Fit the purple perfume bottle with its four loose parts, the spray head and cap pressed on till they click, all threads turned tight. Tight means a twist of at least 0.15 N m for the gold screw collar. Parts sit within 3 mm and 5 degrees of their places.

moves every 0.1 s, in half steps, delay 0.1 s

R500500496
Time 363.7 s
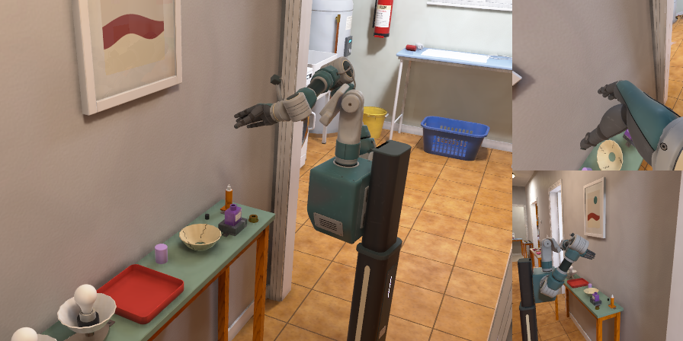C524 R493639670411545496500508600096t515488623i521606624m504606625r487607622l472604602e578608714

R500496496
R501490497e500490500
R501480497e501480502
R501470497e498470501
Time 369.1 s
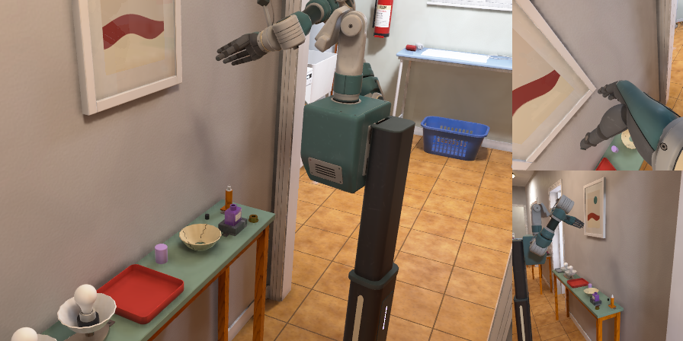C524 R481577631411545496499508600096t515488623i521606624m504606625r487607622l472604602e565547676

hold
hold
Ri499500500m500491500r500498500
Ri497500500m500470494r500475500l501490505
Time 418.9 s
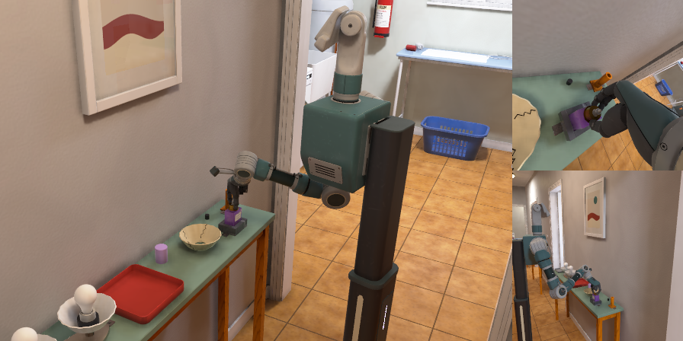C524 R492723688500600501477499597023t512526624i524565625m505563625r490543556l478542550e578697664

hold
hold
R499498498500494500500t505515496i498492497m500493497
R499498498500490500500t499500500i500499500m500499500
Rt500499500i500501500m500501500
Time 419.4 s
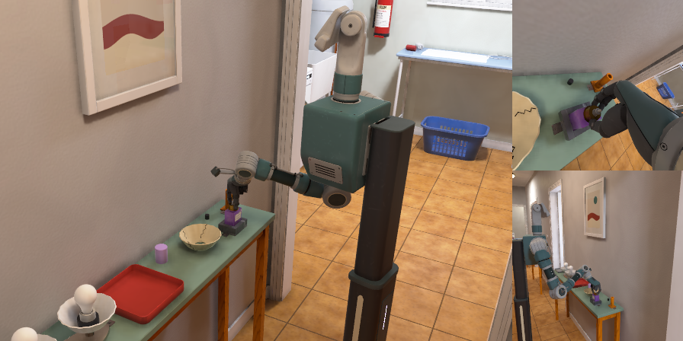C524 R492723688500600500473500596024t513525624i524565625m505564625r490543556l478542550e579697665

Rt500499500i500502500m500502500
R500500496t501499500i500502500m500502500
R501496497501500502500t501499500i500503500m500503500
R501482497500500506500t502494500i500508500m500509500r500498503l500499503
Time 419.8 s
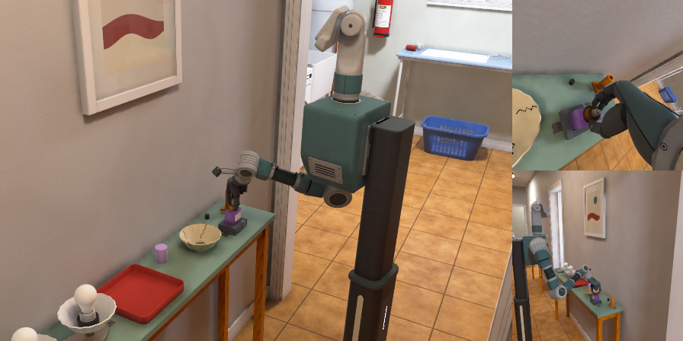C524 R492723688500600501472500596028t512523624i524567625m505566625r490543556l478542550e580697665

R502466499497502514500t502489500i500512500m500514500r500497504
R499458503494506524500t501487500i500514500m501515500r500498507l501498506
R496460506492506531500t501492500l500499503
R493466509493506533500r500499503
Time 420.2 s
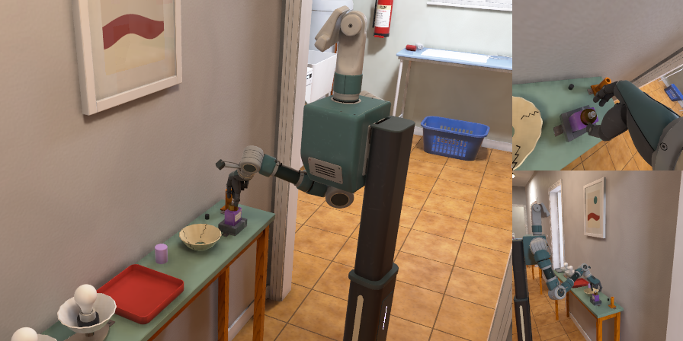C524 R491717688490599498473499596051t514513624i524580626m506579626r490540560l478540554e582697665

R491470510493508533500r500500502l500500502
R488476509493508533500r500500502e524502495
R486482509494506530500r500500502
R491490505498504518500l501500502
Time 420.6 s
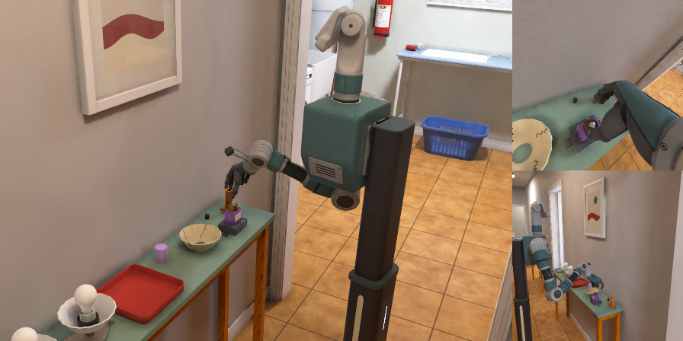C524 R488711690466594494479498598059t515509624i524584626m506584625r490540564l478540557e587698664

Rr500500501
R501500497501500502500
R501500497l500499501
hold
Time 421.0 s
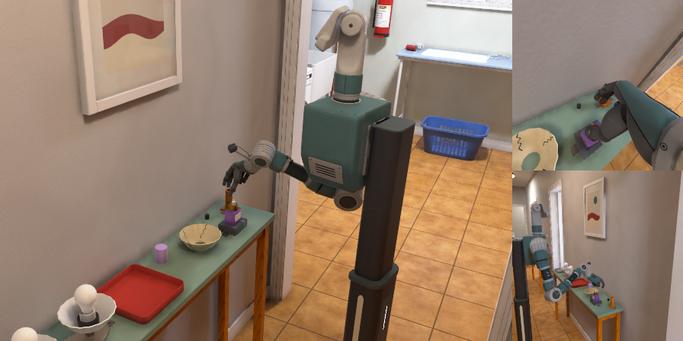C524 R487710691458591494480498598059t515509624i524584626m506584625r490540566l479540559e589698663

hold
Rt500498500i498503500m499496498
Rt500491501i496510501m499481489
Rt500484500i494517500m499463469
Rt500482499i493517498m500467461
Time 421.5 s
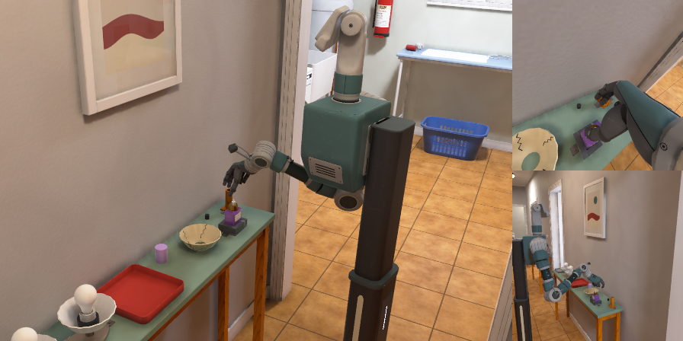C524 R487710691458591494480497598061t515506625i522589626m506576622r490540566l479539560e589698663

Rt500488498m501482464
hold
Rm501499491
Rm500500497
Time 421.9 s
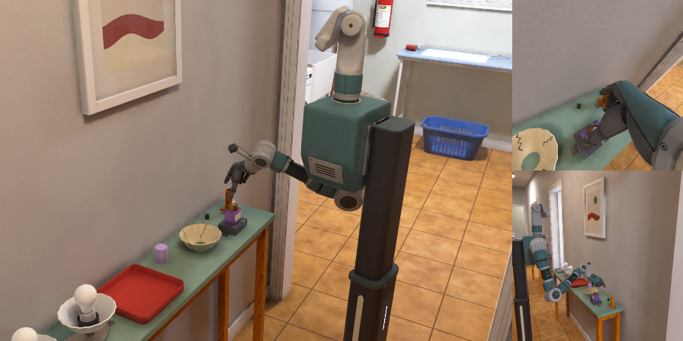C524 R487710691458591494480497598070t515489623i515605624m506543578r490540566l479539560e589698663

hold
R499500498t501502501i500492502
R491498504501502497500t500507501i499487501
R479500512500504494500t500512501i500484501
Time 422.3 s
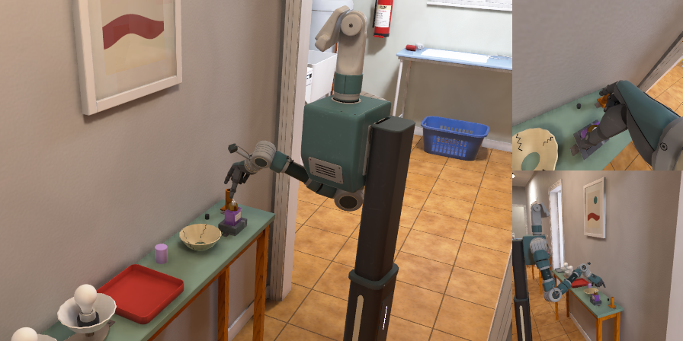C524 R487710692458591494481497598068t515489623i515601625m506543575r490540566l479539560e589698663

R463520521500506489500t500513501i500488500
R453546529501508487500i500488500e445490512
R447564531501510485500i500488500e445482529
R447572531501510485500t500503498i500488500e441472542
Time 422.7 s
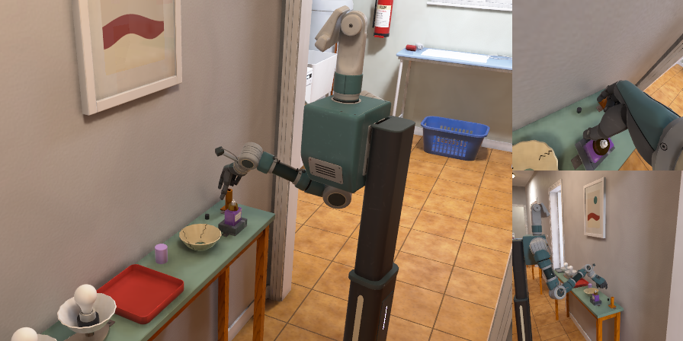C524 R479716697466594496485499599044t515504626i515583625m506543575r490540566l479539560e580697665

R452574531501510485500t500508499i500490500e441470535
R459570526501510485500t500510500i500495500e439476515
R471556515500508489500t500511500i500497500
R483538506501506491500t500511500i500498500
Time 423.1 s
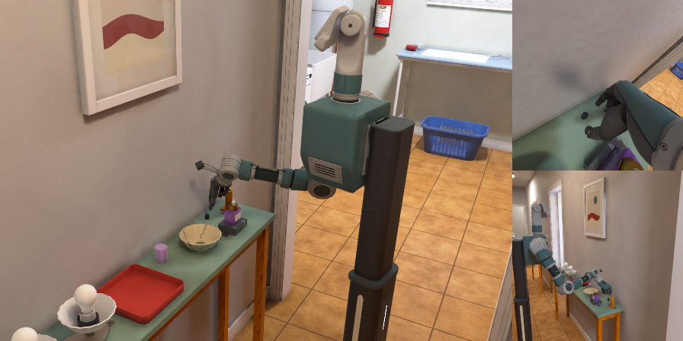C524 R469732704477597498493500600030t515512625i515572625m506543574r490540566l479539560e567691671

R493522503t500502500i500499500
R497510499t500505499i501491498m500500499r500500499l500500499
R499504498t500501500i500499500m500501500r500501500
Rt500502500r500501500
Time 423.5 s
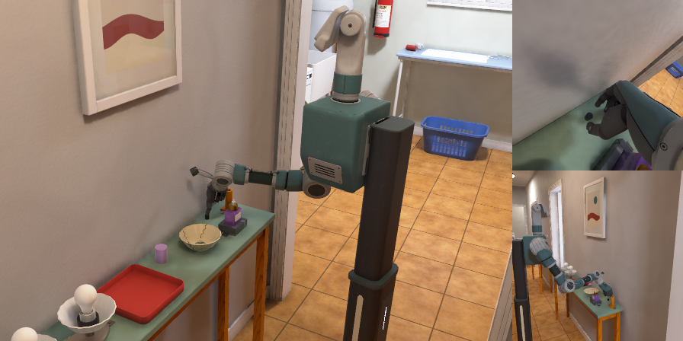C524 R468737705479598499495500600020t515520624i516567625m506543574r490540566l478539559e562690670

Rt500511498i500492498m500500499r500500499
R501498497t500502500i500501500m500499500r500499500l501500501
R501500497t500501500m500500501
R501512497i499506501m500500501r500500501
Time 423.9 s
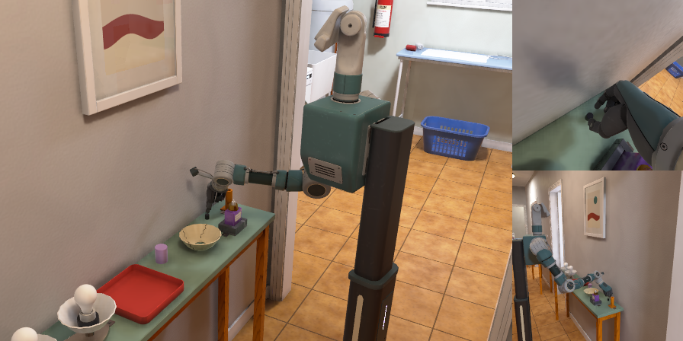C524 R467737705479598499495500600014t515525624i516566625m506543574r490540566l479539560e562690670

R499524496
R498528494
R498526494
R499518496
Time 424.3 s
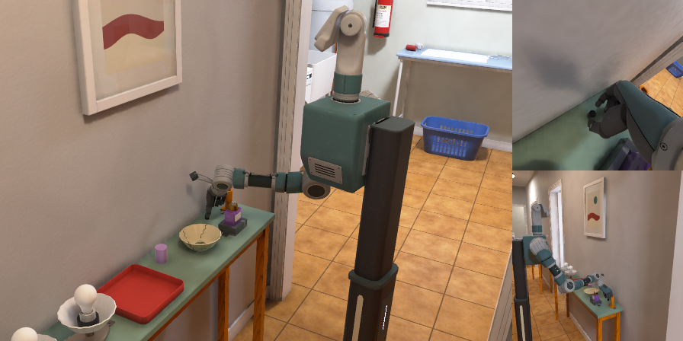C524 R467742705479598499495500600018t515524624i515570625m506543574r490540566l479539560e562691669

R499510498
hold
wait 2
R499500498t500504500i500496500
hold
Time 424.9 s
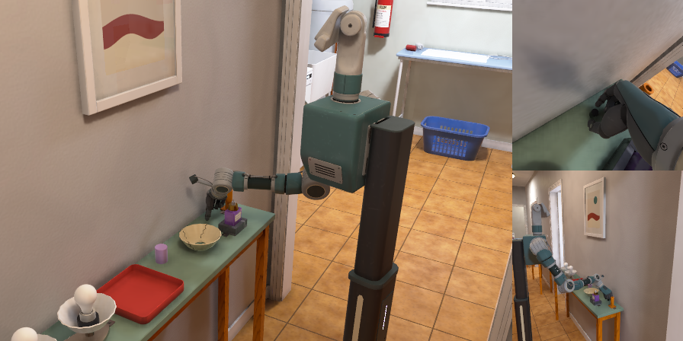C524 R467744705479598499495500600017t515524624i515570625m506543574r490540566l479539560e561691668

Rt500504500i500496500
Rt500503500i500496500
Rt500503500i500496500
Rt499503500i500496500
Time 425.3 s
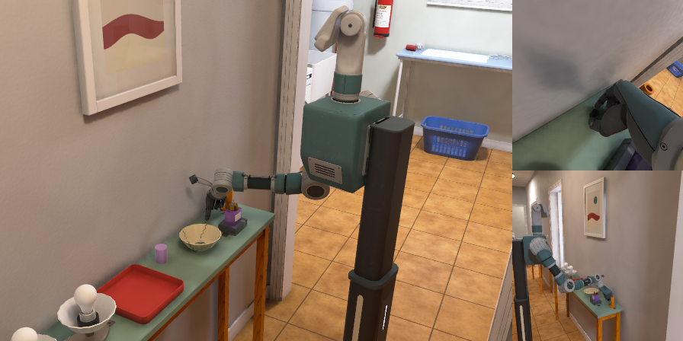C524 R467744705479598499495500600010t515529624i515565625m506543574r490540566l479539560e561691668

Rt499503500i500495500
Rt500503500i501495500
Rt500503500i500495500
Ri500497499l500500499
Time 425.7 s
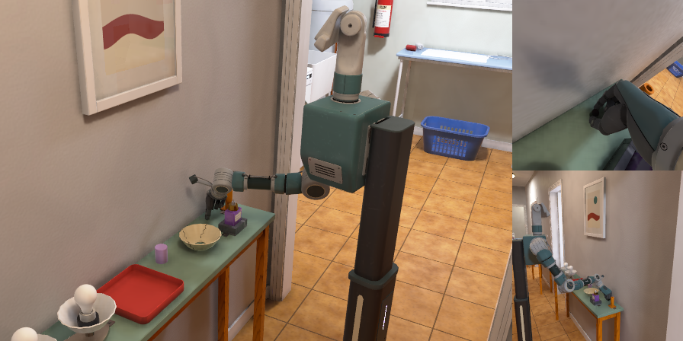C524 R467744705479598499495500600006t515531624i515561626m506543574r490540566l479539560e561691668

Rt501507498i501493497m500500498r500500498l500500498
R501496497t501512496i502489495m500500497r500500497l500500497
R503480497t501512496i502489496m500500497r500500497l501500497
R509458495t501513496i502489496m500500497r500500497
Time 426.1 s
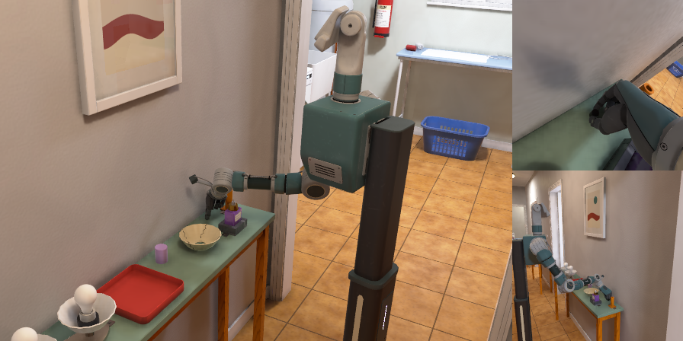C524 R467744705479598499495500600004t515532624i516559625m506543573r490540564l479539558e561691668

R528438489m500500497r500500497l501501497
R547426482500498500500m500500497r500500497e543506522
R558424478m500500497r500500497l500500498e551502532
R563426474499498498500m500500497r500500497l500500498e550502526
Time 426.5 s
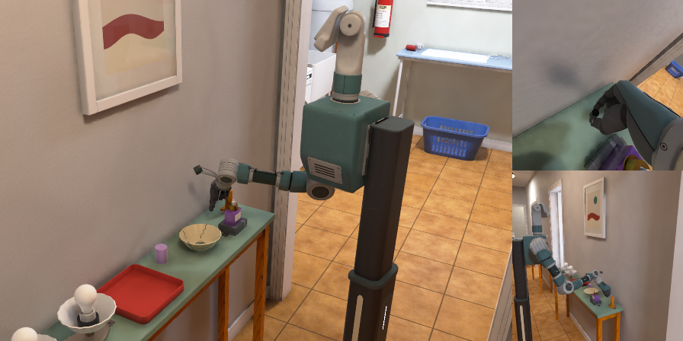C524 R472732703479598499494500600004t515533624i516559625m506544569r490540561l479540555e567692670

R565430469499498498500e549504516
R566434466499496498500m500500497r500501498l500501498
R560442462
R549454460
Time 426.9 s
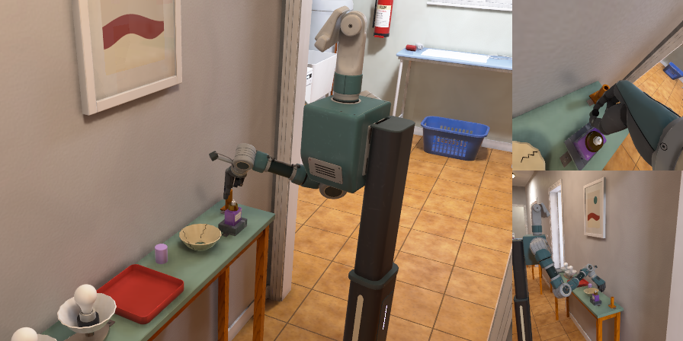C524 R486717697479598498492500600004t515533624i516559625m506544566r491540558l479540552e578693674

R530474465t502512497m500501498r499501499l500501499
R511492472502498499500
R500500483
R498500490t502512496r500502499l500501500
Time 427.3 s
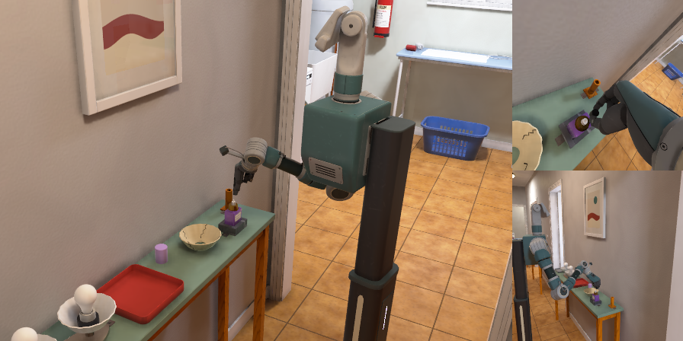C524 R493711690480598498491500600004t515533624i516559625m506545563r490541557l478541551e582694673

hold
hold
hold
R496506491496500500500
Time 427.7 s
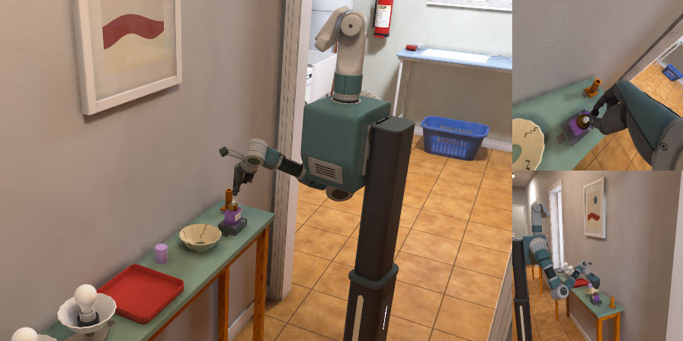C524 R493711689480598499491500600004t515533624i516559625m506545563r490543556l478542551e582694673

R492512486493500498500
R493514488493500498500
R495510493496500500500
R499508496
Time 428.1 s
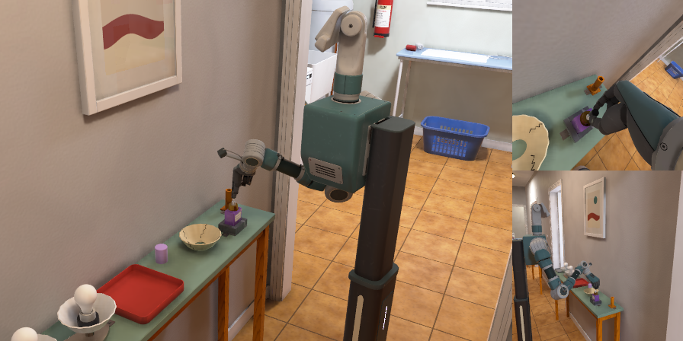C524 R492713688481598495491504600004t516533624i516559625m506545563r490543556l478542551e581694671

R501504497
hold
hold
hold
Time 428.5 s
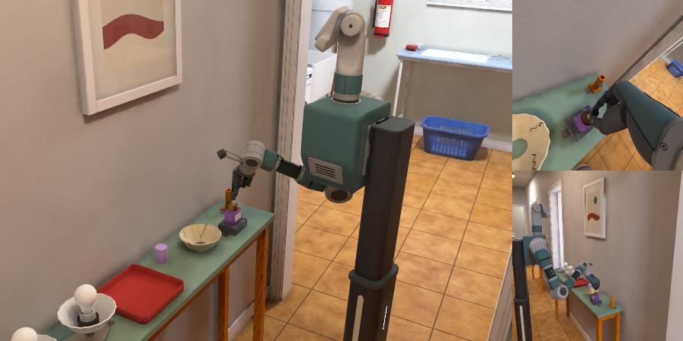C524 R491714687481598494491505599005t516532624i516560625m506545563r490543556l478542551e581695671

Rt501506498i501494498
Rt500499500i500499500
Ri500501500
Rt500499500i500502500
Rt500499500i500502500
Rt500497500i500503500
Rt500493500i499507500m500499504r500499504l501498502
Ri499507500l500499503
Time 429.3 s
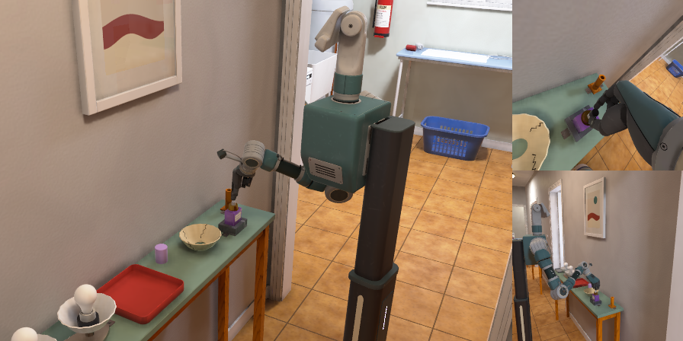C524 R491714687481598494491505599010t515529624i516563625m506545563r490543556l478542551e581695671

Rm500500506r500498507l501498505
Rm500500506r500500504l500499504
Ri500501500m500500503r500501503
Rm500500502r500500502l500500502
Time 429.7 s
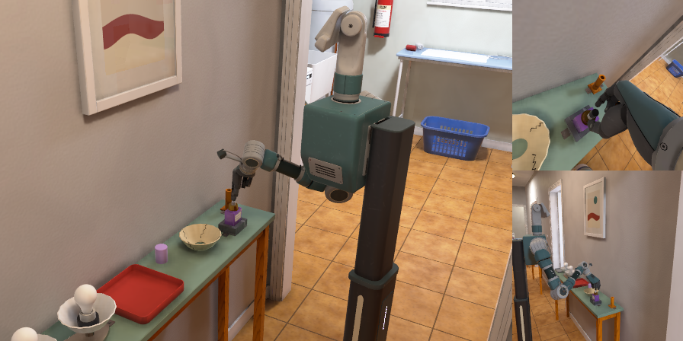C524 R491714687481598494491505599018t515524624i515570625m507544570r490541563l478540556e581695671

R501488497m500500502
R501468497l500500502
R502456499m500500502r500499501e486490514
R502458499m500500502e487490516
